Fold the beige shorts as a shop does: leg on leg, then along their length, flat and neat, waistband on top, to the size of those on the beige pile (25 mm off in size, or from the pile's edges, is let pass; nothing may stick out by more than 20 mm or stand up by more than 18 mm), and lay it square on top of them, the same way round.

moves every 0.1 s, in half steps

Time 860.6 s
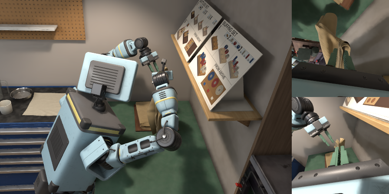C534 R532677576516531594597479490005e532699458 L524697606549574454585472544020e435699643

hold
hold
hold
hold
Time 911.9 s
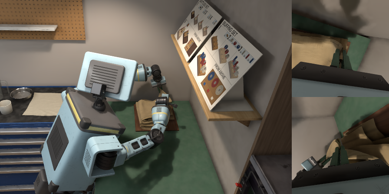C534 R551774638527555579490583445005e520758520 L539777676524596516595474514008e452733645

R511526501497504506500 L507524502
R508526500497504506500 L507524502501498499500
R507524502498504504500 L507522502
R508524500498504504500 L506522500
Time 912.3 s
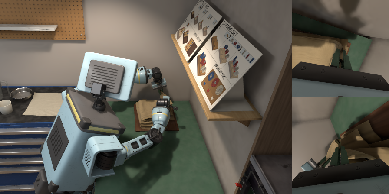C534 R552780639527558577486582444005e518759522 L540782676524596517595473515008e454736644

R508522500498504504500 L506520500499500499500
R506520500500504506500 L504518502
R504520502498504504500 L503518503e501502499
R506518500498504504500 L503518500501500499500
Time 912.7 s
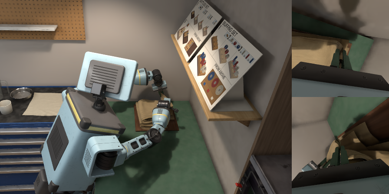C534 R554785639527559576482581444005e517760523 L541787676525595516595473515008e455738643

R504514499498504504500 L503514500
R501508499
hold
hold
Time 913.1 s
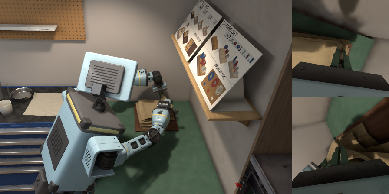C534 R554787639527560575480580444005e516760524 L542789676526595517595472515008e455738644

hold
R500504500 L499504501
R503506500499500501500 L499508501
R503510500 L499510501
R500510500497502500500 L499512501
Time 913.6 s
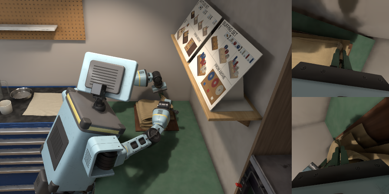C534 R555788639526560575479580443005e516760524 L542790676526595517595472515008e454739644

R499514499496502501500 L499514501499500499500
R500514500 L499514501
R501514499496502501500 L500514500501500499500
R501514499 L500514500501500499500
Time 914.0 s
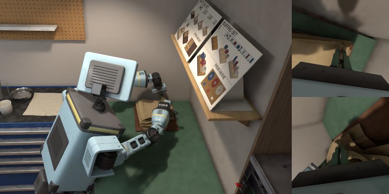C534 R554791639527563573478578441005e514760526 L541793677527595517595471515008e454741644

R501512499 L499514501
R500512500499502501500 L499512501
R501510499496502501500 L499510501
R501508499 L499508501
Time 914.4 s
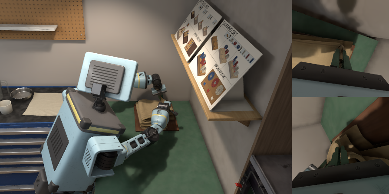C534 R554793639527564572478577440005e513760527 L541796677527595517594471515008e453742645

hold
L500502500
hold
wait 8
L503500503500500497512
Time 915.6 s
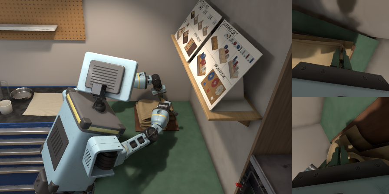C534 R554794639527564572478577440005e513760527 L541796676527595517594471515008e453742645

L506498503500500494519
L508496503502500493500
R499500501 L513494499500500492517
L514492501502500490500
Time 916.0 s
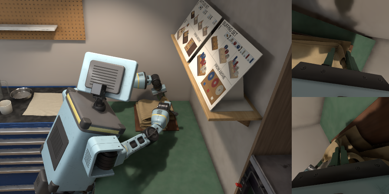C534 R555794639527564572477576440005e513760527 L543795677532593517593466515041e452743645

L514492501502500490515
L514490501501500489500
L514490501501500489512
L513490502502500490500
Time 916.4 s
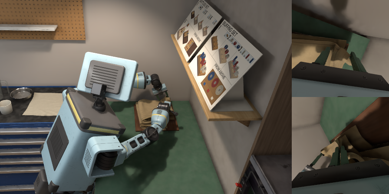C534 R555794639527564572477577440005e513760527 L546793677539590518590458515067e451743646

L511492501502500490508
L510492502500500492500
L507494502500500494500
hold
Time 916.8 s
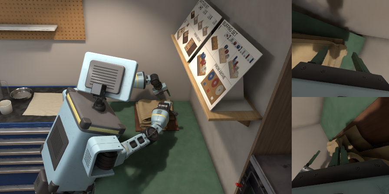C534 R555794639527564572477577440005e513760527 L548792678544588519587453514075e450743647

hold
hold
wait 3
Re504496499
hold
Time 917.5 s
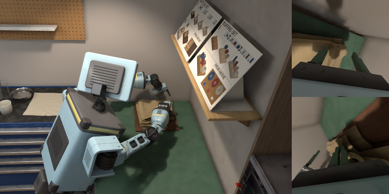C534 R555794639527564572477576440005e513760527 L548792678544588519587453514075e450743647

Re509488498
R500500503500500500515 L500496500
R501498501 L496492498e496488504
R501494504 L494486497
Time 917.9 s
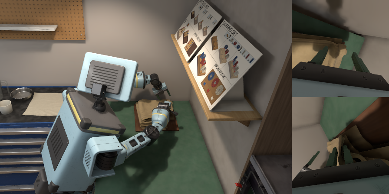C534 R555794639527564572477577440020e514758527 L548790678544588519587453514075e450742647

R501492504 L493482495
R501496504 L492482494
L492480494
R500500497 L492480494
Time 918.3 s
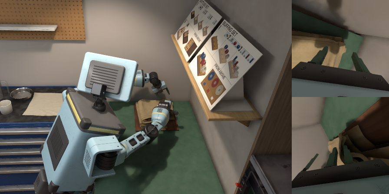C534 R555793640527564572477576440020e513756528 L546786676544588519587453514075e447740649

R498500491 L490478492
R499500484 L489476491501504501500
R498500480 L488476489504512504500
R495502477 L485476487505520506500
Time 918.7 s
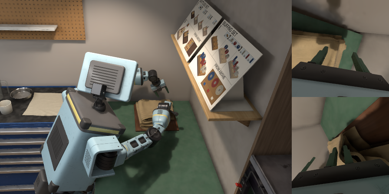C534 R555793636527564572477577440020e517759524 L544781674544588518589454508075e445738650

R494502476 L484476485505524506500
R496500474e529508466 L484476485507526507500
R494498473 L482478484508526509500
R494498470 L481478482508528509500
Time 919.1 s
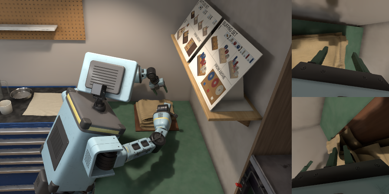C534 R553792630528564572477577440020e523761516 L540776670542590515591459488075e442736652

R493498469 L480476481507528507500
R493496469 L477478480505528509500
R493496469501498501500 L476480479507528510500e486482505
R492494467503496500500 L476478479508528509500
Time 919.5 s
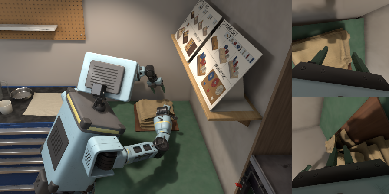C534 R552791623527564572478577441020e528764508 L535771666539591510588466466075e439733653

R490492466507494499500 L474478478508530509500
R489492467509492498500 L474480478507530510500
R489492467509490498500 L473480479507530510500
R488490465510488499500 L470482479508530509500
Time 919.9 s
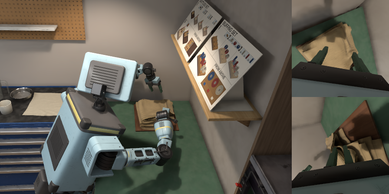C534 R550789616523558578483581444020e532767498 L529766661535593507580474445075e436731654

R488490465511490498500 L471484480508528509500
R486492467511490498500 L473482479508528509500
R486494467511490498500 L471482480508528509500
R488494465510490496500 L471484480507528510500
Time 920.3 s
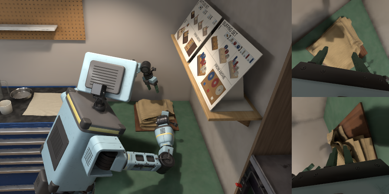C534 R547788608519551584489586450020e534771487 L523762657531595506567483428075e432729656

R486496467509490498500 L473486482507528510500
R486496467510490499500 L472484485508528509500e490482501
R487498468510490499500 L472486485507526507500
R487498468510490496500 L472486485505524509500
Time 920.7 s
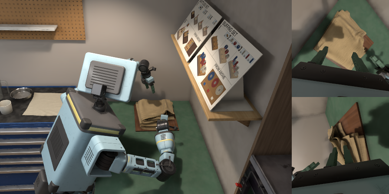C534 R544787601513544589494590456020e535774477 L517759653526596505551490415075e429726656

R489498470510492496500 L474486486505524509500
R489502470509492498500 L475488487507524507500
R490502471507492499500 L478488488505522506500
R489502473507492499500 L479490489505520506500
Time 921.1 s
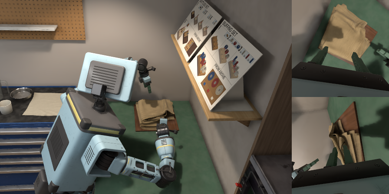C534 R541787595509538592498592462020e535777468 L512756650522597505536496407075e427725657

R490500474507494499500 L479490489505520506500
R491502476507494499500 L479490489505518506500
R491500478507494499500 L482492492505516506500
R492502480507494499500 L483492494504516507500
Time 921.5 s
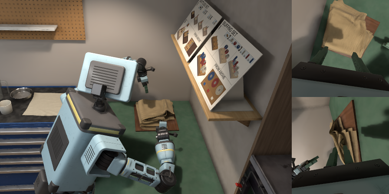C534 R539787589505533594501594467020e534778462 L507754648518598506523501403075e426724657

R492502483507494499500 L485492492503514506500
R495502488 L488494492503510503500
R497500494 L494498497501506501500
hold
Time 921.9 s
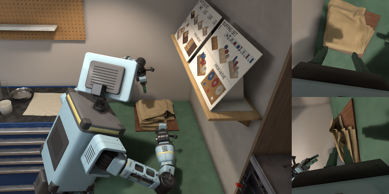C534 R538787587503531595502595469020e534778458 L505753647517598506516503401075e425723657

L500500500
L500500500
R499500501500500500540
R498498507503500500540
R498496515506500500540
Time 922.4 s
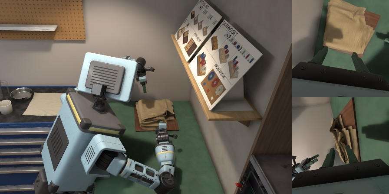C534 R538787588503530595502595470042e534778459 L505753647517598506516503401075e425723657

R498494518506502500540
R498494521506502500540
R496494525506502500540
R496494528507504502530e490516525
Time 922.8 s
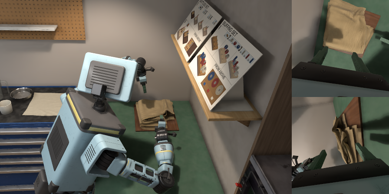C534 R538786593504525597501597474100e532781463 L505753647517598506516503401075e425723657

R496492528508504500500
R496494528508504500500
R493496528508504500500
R494494529508502500500
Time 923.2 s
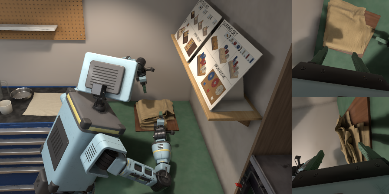C534 R536784600507519598500598481108e529786469 L505753647517598506516503401075e425723657

R496496528507502502500
R496496525507504502500
R496498522506504500500
R496498520506502500500
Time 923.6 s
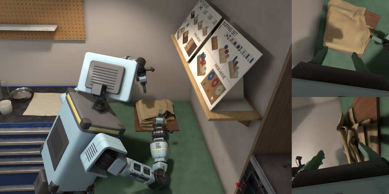C534 R536784605509515599499599485108e526790475 L505753647517598506516503401075e425723657

R498498518506502500500
R498500513504502499500
R498500507
hold
